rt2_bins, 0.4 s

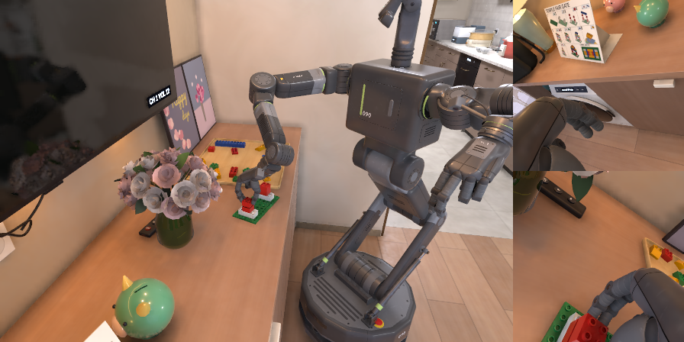R 501 -150 70, 1 -2 -100, 50 -87 2, 25, tips 16 26 124, 23 67 125, 7 66 126, -10 43 56, -22 42 51. L 360 420 327, 0 0 -100, -100 0 0, 77, tips 15 0 124, 24 -93 126, 6 -93 125, -10 -40 66, -21 -39 60. Base. Camera 983 671 692, -47 -75 -47, -84 54 0

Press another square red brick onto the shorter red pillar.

0 130 129 128 128 128 128 227 127 127 129 128 128 128 128 128 128 128 128 128 128 128 128 128 128 128 128 128 128 50 128 128 128 128 128 128 128 128 128 128 128 128 128 128 128 128 128 128
